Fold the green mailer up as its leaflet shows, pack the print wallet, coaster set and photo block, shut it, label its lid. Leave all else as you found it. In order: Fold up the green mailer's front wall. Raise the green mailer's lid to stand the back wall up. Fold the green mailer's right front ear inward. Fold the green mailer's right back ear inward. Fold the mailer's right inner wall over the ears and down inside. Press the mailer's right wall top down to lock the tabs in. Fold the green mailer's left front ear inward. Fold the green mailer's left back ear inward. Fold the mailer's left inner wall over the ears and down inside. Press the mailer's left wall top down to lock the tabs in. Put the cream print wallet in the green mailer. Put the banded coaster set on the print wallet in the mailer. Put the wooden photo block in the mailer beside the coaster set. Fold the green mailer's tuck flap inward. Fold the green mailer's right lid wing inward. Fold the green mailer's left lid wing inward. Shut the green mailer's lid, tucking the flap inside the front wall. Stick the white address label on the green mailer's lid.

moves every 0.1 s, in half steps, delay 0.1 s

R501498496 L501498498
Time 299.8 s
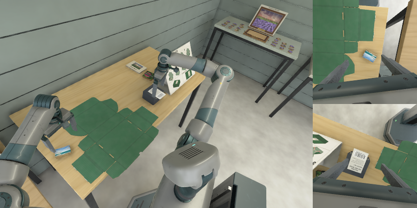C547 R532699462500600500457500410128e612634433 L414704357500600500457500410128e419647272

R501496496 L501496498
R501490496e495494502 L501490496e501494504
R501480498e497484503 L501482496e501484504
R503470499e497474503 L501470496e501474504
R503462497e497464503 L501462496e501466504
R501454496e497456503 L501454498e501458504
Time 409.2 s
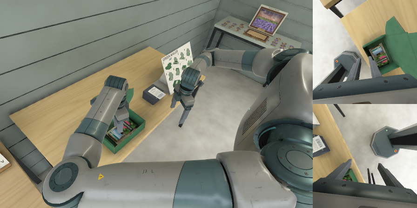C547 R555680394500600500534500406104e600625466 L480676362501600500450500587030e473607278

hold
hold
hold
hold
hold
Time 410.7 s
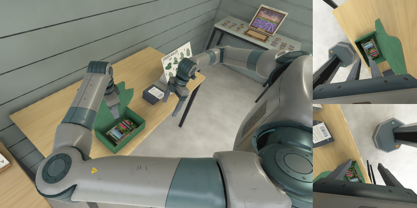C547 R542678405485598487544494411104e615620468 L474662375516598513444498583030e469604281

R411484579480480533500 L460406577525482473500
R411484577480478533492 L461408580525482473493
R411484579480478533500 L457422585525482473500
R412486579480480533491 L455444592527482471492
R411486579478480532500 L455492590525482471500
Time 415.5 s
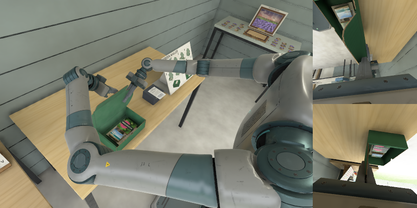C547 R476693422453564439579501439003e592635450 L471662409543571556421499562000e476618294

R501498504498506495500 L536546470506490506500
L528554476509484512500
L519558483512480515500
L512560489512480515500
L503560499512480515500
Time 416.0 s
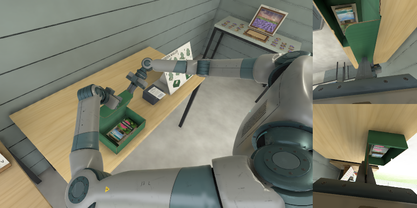C547 R476693423453564440579501439003e592635450 L476671405530569566415487552000e478627279

L492560506511478517500
L483558513511478517500
L477550517512480515500
L482534515509486512500
L493516502502492505500
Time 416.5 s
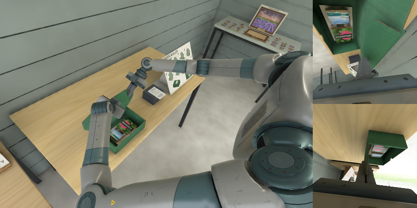C547 R476693423453564440578499438003e591634450 L473682407510565576411472536000e484636273

L507488469495500502500
L517464434488504498500
L515448405484508498500
R503498499500500500522 L508444395482508498500
L481452393480510497500
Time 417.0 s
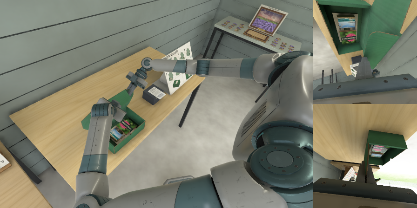C547 R476693423452564440578499437002e591634450 L475677396511569572412473539000e483634265

R504496501503500499500 L453460398480510497510
R514494514511500493500e495478515 L432466404480510497508
R526492528518500485500e499462527 L422470409480510497527
R533490537524500481500 L416474413480510497500
R536490542526500480500 L410480424482510498526
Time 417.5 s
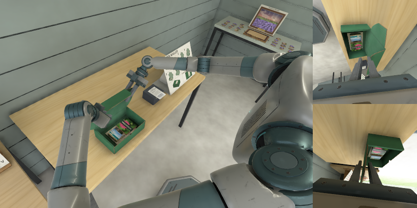C547 R479693426456571445578499437025e592631453 L463669374517579560414482548027e477621252

R537490541527498478500 L402492448482510498500
R538490543527498478500 L394504477482510498505
R537490541527500478500 L391520502482510498500
R535492540524500479500 L398536517482508498500
R526492528516500485500 L437564528481508500500e492488631
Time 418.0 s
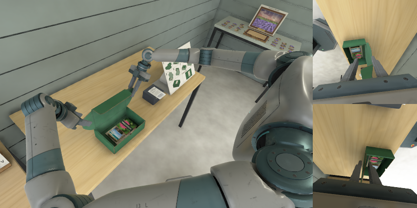C547 R486691436469587462578500437025e592621459 L439670366524585547418491557051e473613261

L480586533481508500500
L511596534480508502500
L523588531482506502500
L520558520
hold
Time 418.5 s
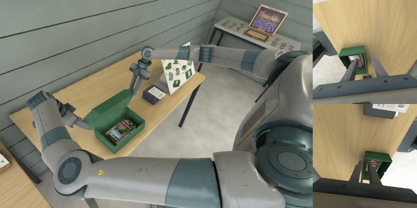C547 R488690439474590466578499437025e591618460 L436689373528590533422501563051e473614285

hold
R501498496502500501475 L503500499500500500460
L503500499500500500460
L503498499500500500460
L503496499500500500478
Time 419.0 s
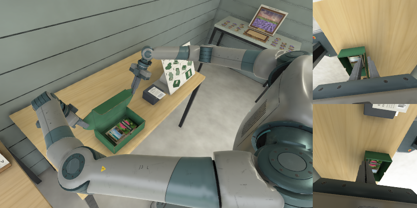C547 R488690439474591467578499437002e591618460 L436691374527591532422501563011e474616288

hold
hold
R503498499500500500500
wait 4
L504496499
L506496500
hold
hold
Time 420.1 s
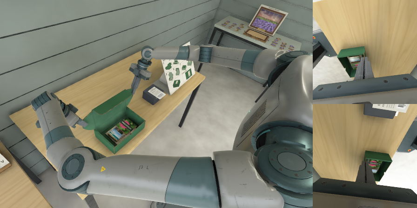C547 R488690439474590466578499437002e591618460 L436691374527591532422501563002e474616288

R503498499
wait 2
R509498493502516501500 L512496496500484500500
R514498486502532501500 L519496490501468503500
R517498481503542503500 L524496485503458503500
R518498479501546503500 L526496486503454503500
R516498478501546503500e529510508 L525498490502454501500
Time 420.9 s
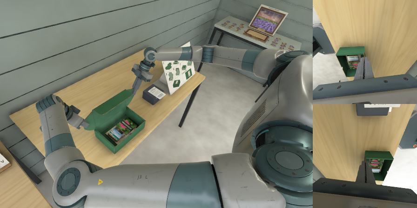C547 R490690437468591472567501426002e597619462 L438691372520591537413499550002e474618278

R514500479501546503500e521508505 L524498492502454501500
R512500479501546503500 L525500494502454501500e505508455
R511500476501546503500 L525498494502454501500
R509500476501546503500 L527498495503454499500
R509500476501544503500 L527498497504456499500
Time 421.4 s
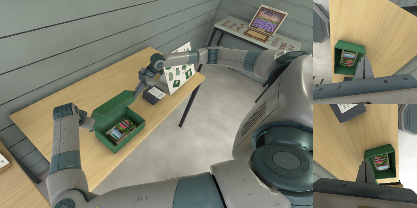C547 R493690433458590487535503407002e604621464 L443691371504590543401497515002e476621263

R507502475499544504500 L526500499504456499500
R506502477501544504500 L525500501504456499500
R504502476499546504500 L525500502504456499500
R502500475499546504500 L524500504504454499500
R501502475499544504500 L524500504504454499500
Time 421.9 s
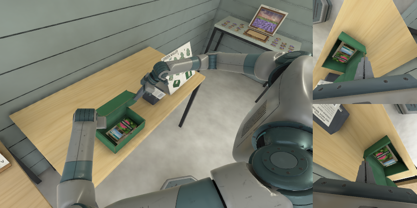C547 R494691428454588503500504400002e604628460 L449691370487589544402496479002e478625257

R498502476501544504500 L523500506504456499500
R498502476501544504500 L523500508504456499500
R497500478501546504500 L522498510504456499500
R495502477499544504500e462530457 L522500510504456499500
R495502479499544504500e458526456 L521500512504456499500
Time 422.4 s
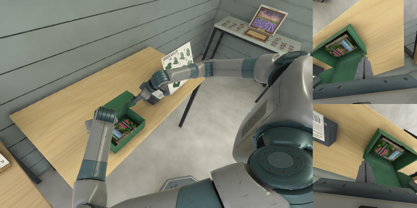C547 R494691423455587520464502407002e598637452 L453691372471587540417497445002e482632260

R492502480498544506500 L521500514506456500500
R494504481502542507500 L519502513508458501500
R505512480509530516500 L520510503515472512500e528538504
R516518480518514526500 L524518492522488523500e536540464
R524526479527502533500 L526524482527498531500e547546438
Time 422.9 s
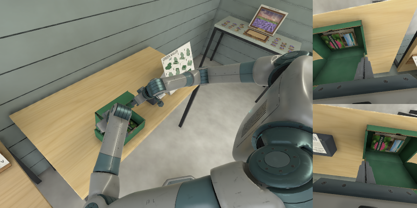C547 R492692418458584535436500424002e591644441 L457692374457584533439500421002e488641267

R526530480530500534500 L526528480528500533500e555552435
R524532481530500534500 L524532481530500534500e562554439
R521532484528500533500 L521532484527500533500
R514522490520500522500 L517522489518502521500
L510512495509502512500
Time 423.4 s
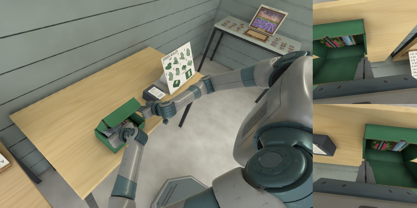C547 R497699414439561551435498424002e602654436 L462699370437561548440502420002e500652253

R503502499
L502500501
hold
R502498501503500499518
hold
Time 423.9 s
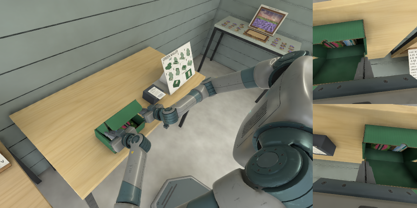C547 R498700414436556553435497424002e604656435 L463700370434556550440501420002e503655251

hold
R503498499500500500500
R506496496
R530480475496498499500e507500505
R558464455492498497500e517502506
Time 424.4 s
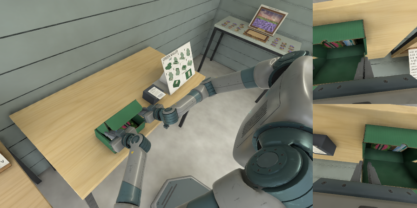C547 R498700413436556553435498424020e604656435 L463700370435556551439501420002e503655251

R571454444482494491500e524498515
R567456448472492488500e525490524
R557454452466490484500
R547450457464490483497
R525438466462488482500
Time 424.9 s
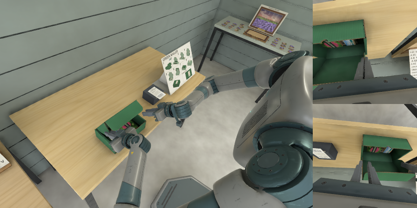C547 R512690402439569538439489422020e609655439 L463700370435556551439502421002e503654251

R502430477462488482490
R476426489462488482500e463448538
R458432493460488481493e454444535
R442442496460488481500e450448527
R432454493459488483500e448456515
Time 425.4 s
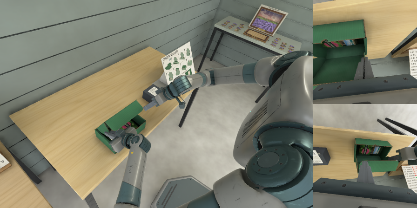C547 R509676398448585510443474422000e604646446 L463700370435556551439502421002e503654251

R426466493461488484500
R424476494461488484500
R422482493461488484500
R422486493461488484500
R422498493465490485500
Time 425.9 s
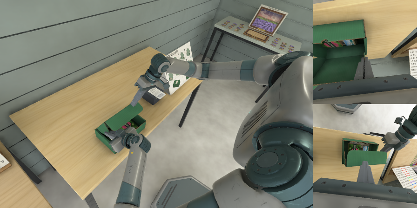C547 R491670397461589479446459427000e591638447 L463700370435556551439502421002e503654251

R428512494468490489500
R447534494479494493500
R470546496
R491540497
L502500501500498500518
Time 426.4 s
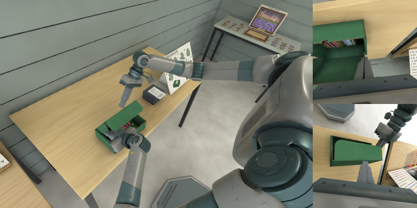C547 R478676395470587460446450432000e580636440 L463700370435556551439502421002e503654251

hold
hold
hold
L506494496
L530480475
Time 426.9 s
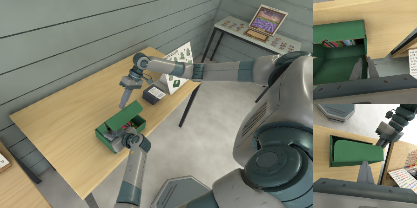C547 R478677395469587461446450432000e581637440 L463700370435556551440502420020e503655251

L557464452
L577454438501502498500e511490445
R503502497 L583450438500502494494e508486448
R512510489 L591454454496502486500e503490469
R524520481 L595464477495502479485e503502497
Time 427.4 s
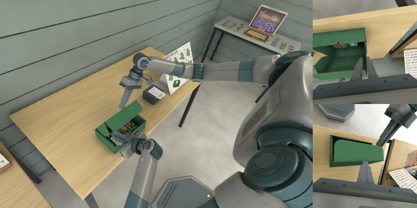C547 R478677395469587461446450432000e581637440 L477692359437558551439503421014e506653242

R531528477 L591482520494504476500e500518542
R532532475 L580500560494504475500e501528581
R531534477 L559520585494504475500e501530600
R528534480 L537532587495504477500e501522594
R520526486 L508542567497502484500e498512565
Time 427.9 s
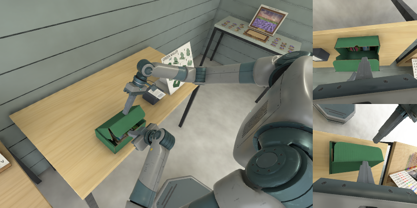C547 R484683390469587461446450432000e585641439 L494691368450571550438511422000e506657251

R513516492 L488544547
R511514493 L481546525
R513520492 L484548515
R517524489 L486544510
R517526489 L486542510
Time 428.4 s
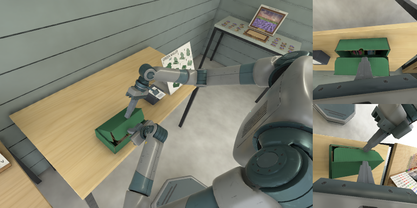C547 R487687388469587461446450432000e588644438 L492702377454573550439514422000e507660260

R514528490 L488536511
R514528490 L490530509
R513528492 L497518503
R513528492 L503508499
R513528492 L509504493
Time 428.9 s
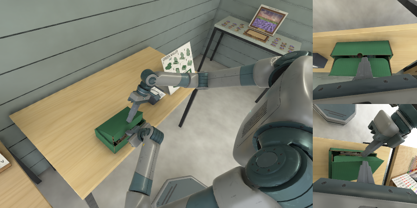C547 R490693386469587461446450432000e591648437 L490709378454573550439514422000e509661260

R513526494 L512502491
R510518495 L511502493
hold
hold
hold
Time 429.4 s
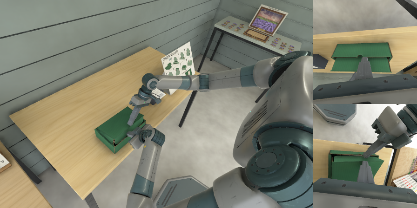C547 R491698385469587461446450432000e593650436 L491710377454573550439514422000e510662259

L509484469498506493500e476478472
R503502499 L513468441496512486500
R505512498499498497500 L495460418494516481500
R506524494498496495500 L471462413493518478500
R508532494496496494500 L448464414494518476500
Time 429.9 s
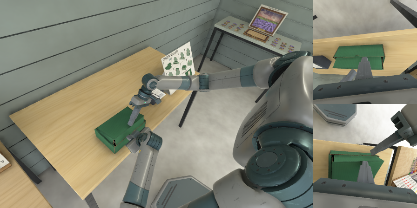C547 R492699385470587460446450432000e593650436 L491705367464578551435517426000e505656251

R508534494494496494500 L440466417494518476500
R508534496494496494500 L438466418495518477500e443390420
R508534496496494494500 L442468424495516479500e454396433
R505534498496494494500 L461476448496510486500
R504534499496496494500 L483486475
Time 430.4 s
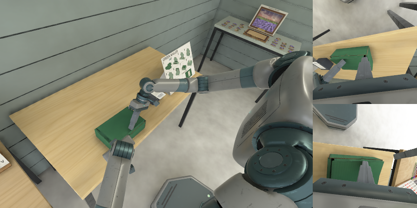C547 R493707383476586455446450432000e593652433 L478698349484585551429526434000e492634231

R504532499
R504530501
R502520501
R502510501
R502496501
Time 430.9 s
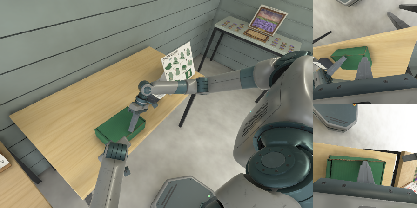C547 R493712383478586453446449433000e592653431 L477697347486585551429527435000e491629228

R502478501
R502448501
R502424501
R504438499
R504468499
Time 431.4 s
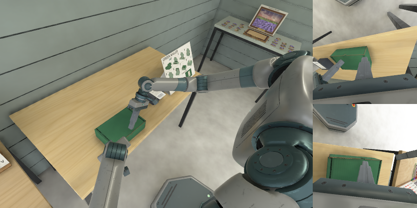C547 R493703383478586454446450432000e591651433 L477697347486585551429527435000e491629228

hold
hold
hold
hold
hold
R506496502 L504500501
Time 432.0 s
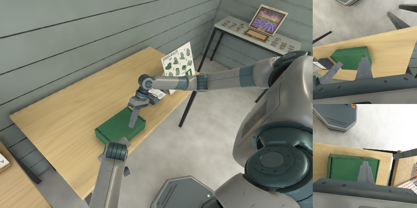C547 R493702383478586454446450432000e591650434 L477697347486585551429527435000e491629228

L503500503
hold
R504498501
hold
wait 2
R517498523514490503500e499484521
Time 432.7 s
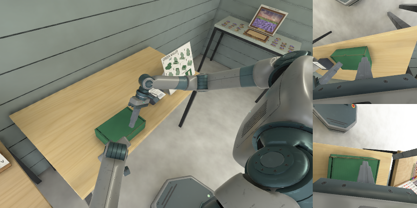C547 R494701384478586454446450432000e591650434 L477698347486585551429527435000e491630229

R532496547526478505500
R541494563534472506500
R544494567536470506500
R544494567536470506500
R544494567536470506500
